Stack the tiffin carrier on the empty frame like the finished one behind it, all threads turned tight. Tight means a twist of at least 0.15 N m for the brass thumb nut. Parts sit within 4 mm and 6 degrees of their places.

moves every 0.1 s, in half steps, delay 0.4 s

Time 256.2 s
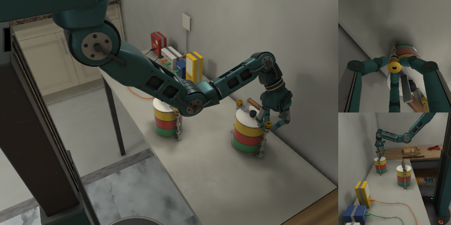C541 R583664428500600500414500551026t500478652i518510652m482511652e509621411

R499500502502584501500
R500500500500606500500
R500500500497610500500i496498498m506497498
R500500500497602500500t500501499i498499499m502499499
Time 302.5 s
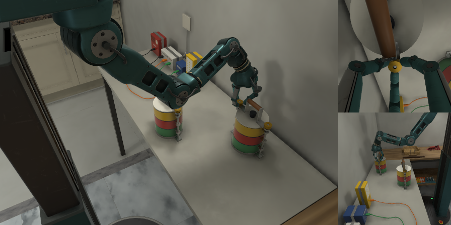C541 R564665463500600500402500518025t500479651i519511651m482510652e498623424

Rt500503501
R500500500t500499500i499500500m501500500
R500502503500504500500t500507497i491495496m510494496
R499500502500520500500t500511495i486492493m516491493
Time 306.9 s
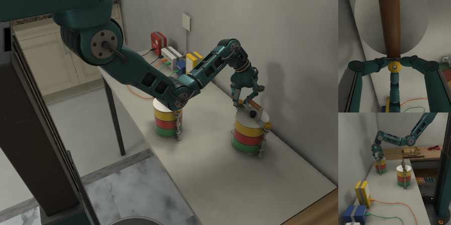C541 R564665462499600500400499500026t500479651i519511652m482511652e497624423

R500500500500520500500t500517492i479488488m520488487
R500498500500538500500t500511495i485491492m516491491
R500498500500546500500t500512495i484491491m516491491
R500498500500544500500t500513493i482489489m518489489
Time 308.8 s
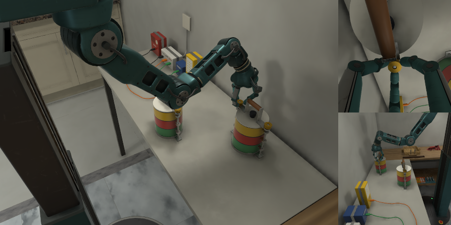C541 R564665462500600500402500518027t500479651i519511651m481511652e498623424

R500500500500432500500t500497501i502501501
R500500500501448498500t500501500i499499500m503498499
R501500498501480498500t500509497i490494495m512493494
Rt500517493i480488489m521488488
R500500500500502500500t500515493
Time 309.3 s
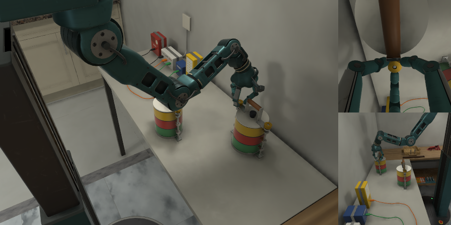C541 R564665463499600500400499492026t500478651i518511651m481511652e497625421

R500500500500520500500t500510496i486492493m516491492
R500500497500538500500
R500498497500546500500
R498500499499544502500t500512494i483491491m517490490
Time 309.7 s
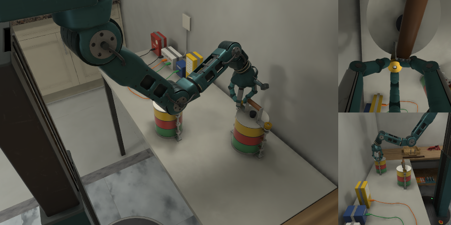C541 R564665463500600500401500484021t500482651i517510650m484509651e497625420

R498500499499530502500t500514493i481489489m519489488
Rt500516492i478488487m521488487
hold
Rt500515492
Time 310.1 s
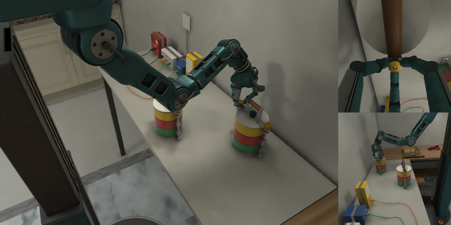C541 R564665463500600501400500509021t500481651i517510651m484509651e497624422

Rt500511494i483490491m516491491
Rt500504498i494497497m506497497
Rt500499500i501500500m499500500
Rt500499500m499501500
Rt500499500i501501500m499501500
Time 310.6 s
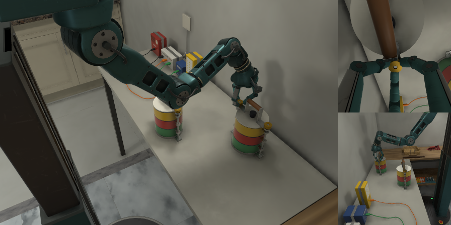C541 R564665463500600500402500518020t500482651i517510651m484509651e498623424

Rt500499500i502501500m499501500
hold
Rt500501500i499500500m501500500
Ri498499500
R500502500500496500500t500502499
R500502500500474500500
R500500500500452500500m501499499
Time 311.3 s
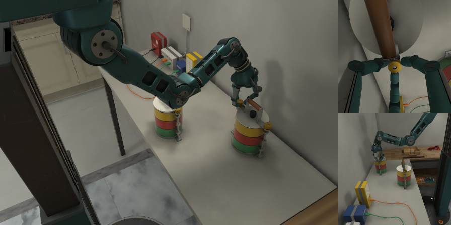C541 R564665462500600500402500518026t500479651i519511651m482511652e498623424

R500500500500440500500
R500500500501442498500t500497501i500500501m499501500
R501500498501464498500t500503499i494496497m507496497
Rt500511496i484491492m517490492
Rt500516493i479488488m522488488
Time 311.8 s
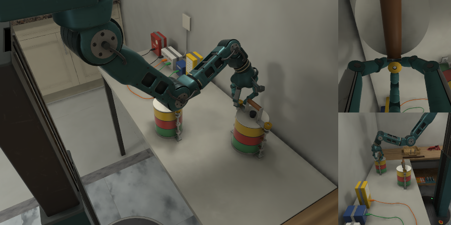C541 R564665463499600500400499500025t500479651i518510651m482511652e497624422

R502498501500504500500t500510495i485492492m515491492
R502498501500520500500t500512495i484490491m517490491
R502498501500540500500t500514493i481489489m519489488
R503498500500550500500t500516492i479488487m522488486
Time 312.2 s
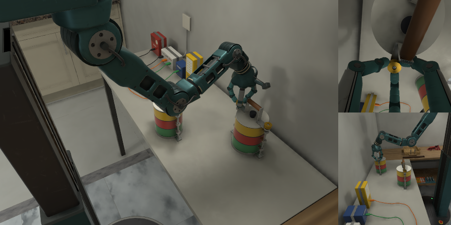C541 R564665462500600500404500473021t500481651i517510651m484509651e496626419

R503498500500552500500m521488487
R503498500500552500500i481489488
R501498498500550500500
R501498498500532500500
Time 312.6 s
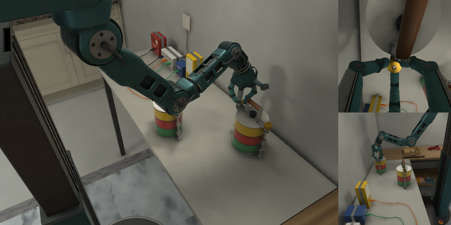C541 R563665462500600500401500487021t500480651i516509650m484509651e497625420

hold
hold
hold
hold
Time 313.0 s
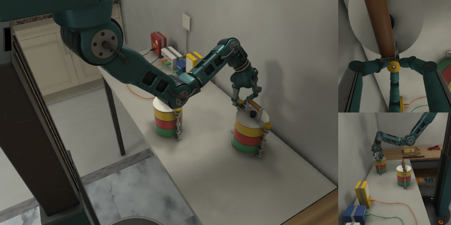C541 R564665463500600500403500523020t500480651i515509650m485509651e498622424

Rt500510496i490493495m511493494
Rt500501500i499499500m501499500
Rt500499500i501500500m499500500
Rt500499500i501501500m499501500
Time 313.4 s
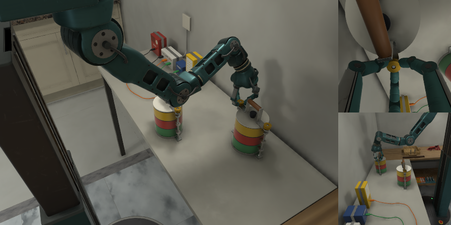C541 R564665463500600500404500527020t500479651i515509650m485509650e498622425

R498500499500502500500t500499499i502501499m499501499
Rt500500499i501501500
R500496500
R500474500
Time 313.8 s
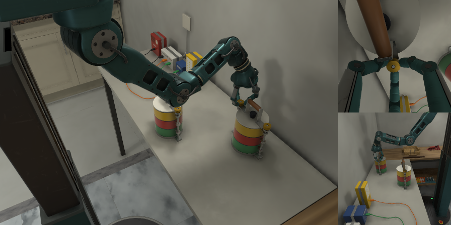C541 R564665463500600500404500528023t500477652i516509651m484509651e498622425

R496450499
R475434493503498500500t500501500i501501500m499501500
R451430484505496497500t500497501i505503501m495503501
R441436465501496496500t500491501i510506502m490506502
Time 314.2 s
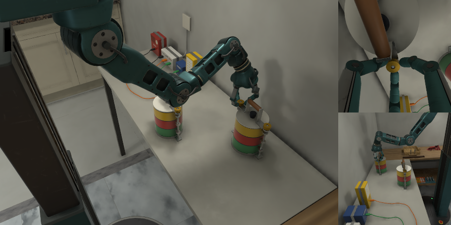C541 R564664462500600500404500528026t500476651i517510651m482510651e499621425

R440446450m490506502
R449460452496502502500i507504501
R462474464495504506500
R481486482497504508500t500499500
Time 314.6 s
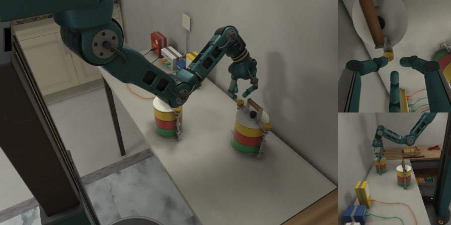C541 R557651460502600503404501527030t500475652i520511651m480511651e495625423

R494496495
hold
hold
hold
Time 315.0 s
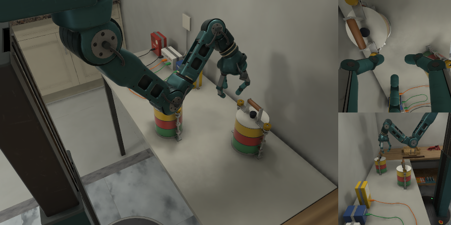C541 R548643452502600501404501528048t500468652i528516652m472516653e493627421

hold
hold
hold
hold
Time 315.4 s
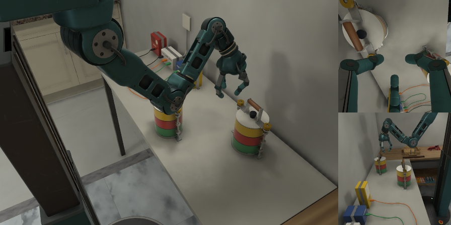C541 R547643451499600500404499529049t500467652i528516652m472516653e493627421

hold
hold
hold
hold
hold
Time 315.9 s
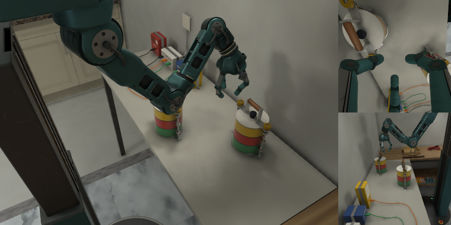C541 R547643451499600500404499529049t500467652i528516652m472516653e493627422

hold
hold
hold
hold
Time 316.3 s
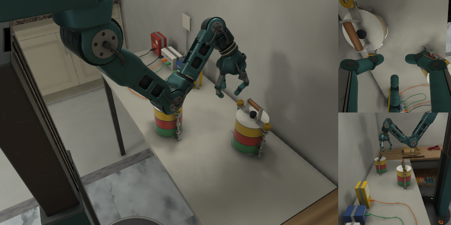C541 R547643451500600500404499529049t500467652i528516652m472516653e493627422

hold
hold
hold
hold
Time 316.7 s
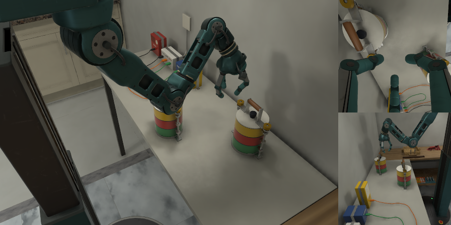C541 R547643451499600500404499529049t500467652i528516652m472516653e493627422

done
